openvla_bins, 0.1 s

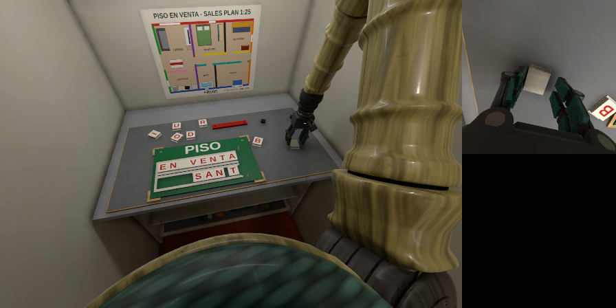R 311 -72 867, 0 67 74, -100 2 -3, 57. Head -25 48. Camera 648, 0 -67 -74

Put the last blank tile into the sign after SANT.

129 128 129 128 129 128 129 128 128
